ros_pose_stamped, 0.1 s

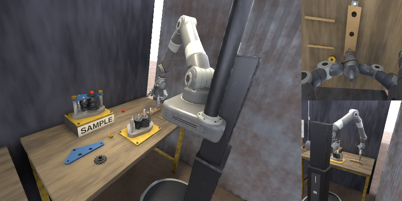R 507 -326 140, 5 0 -100, 100 9 5, 26, tips 0 -27 158, 30 107 171, 0 22 160, -30 97 176. Base. Camera -159 665 589, 56 -74 -37, -77 -63 9
pose: {position: {x: 0.5070, y: -0.3259, z: 0.1398}, orientation: {x: 0.676, y: 0.737, z: 0.016, w: 0.017}}
gripper: {position: 0.0258}
thumb: {thumb_x: 0.0000, thumb_y: -0.0266, thumb_z: 0.1577}
index: {index_x: 0.0303, index_y: 0.1069, index_z: 0.1710}
middle: {middle_x: 0.0000, middle_y: 0.0225, middle_z: 0.1597}
ring: {ring_x: -0.0303, ring_y: 0.0975, ring_z: 0.1756}
base: {forward: 0.0000, left: 0.0000, turn_left: 0.000}

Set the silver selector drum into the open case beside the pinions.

pose: {position: {x: 0.5021, y: -0.2932, z: 0.1597}, orientation: {x: 0.717, y: 0.697, z: 0.012, w: 0.015}}
gripper: {position: 0.0108}
thumb: {thumb_x: 0.0000, thumb_y: -0.0175, thumb_z: 0.1536}
index: {index_x: 0.0303, index_y: 0.1066, index_z: 0.1711}
middle: {middle_x: 0.0000, middle_y: 0.0082, middle_z: 0.1533}
ring: {ring_x: -0.0303, ring_y: 0.0969, ring_z: 0.1759}
